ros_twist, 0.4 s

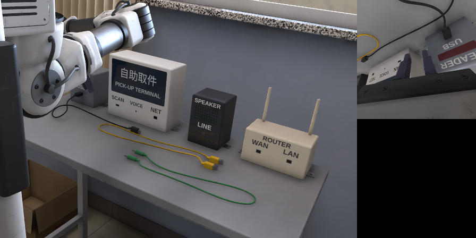R 720 433 99, 43 -6 -90, 20 98 3, 27. Camera -66 -548 531, 74 55 -39, 62 -78 10

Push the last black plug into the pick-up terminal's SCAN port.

twist: {linear: {x: 0.003, y: -0.123, z: 0.012}, angular: {x: 0.03, y: 0.00, z: -0.67}}
gripper: {position: 0.021}
